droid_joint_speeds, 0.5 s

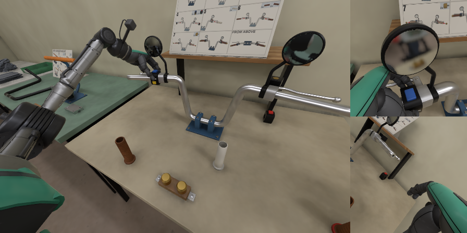R joints 91 128 -82 128 -45 30 135, 402 -415 216, 43 17 -89, 83 33 46, 93, tips 15 -7 125, 24 100 125, 6 101 125, -10 40 66, -21 39 60. L joints 78 61 -37 75 85 -75 28, 634 380 269, 7 -53 -85, -98 -18 3, 43, tips 12 -16 124, 23 -74 125, 5 -74 125, -10 -43 56, -22 -42 50. Torso joints 192. Base. Head 26 29. Camera 165 41 471, 69 38 -62, 43 -90 -8

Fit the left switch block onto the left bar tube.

[0.00, 0.00, 0.00, 0.00, 0.00, 0.00, 0.00, 0.03, 0.000, 0.000, 0.000, 0.000, 0.000, 0.000, 0.000, 0.000, 0.000, 0.000, 0.000, 0.000, 0.000, 0.000, 0.000, -0.03, 0.02, 0.02, -0.01, 0.04, 0.01, -0.04, 0.70, 0.000, 0.000, 0.000, 0.000, 0.000, 0.000, 0.000, 0.000, 0.000, 0.000, 0.000, 0.000, 0.000, 0.000, 0.000, 0.000, 0.000, 0.000, 0.002, 0.00, 0.00]
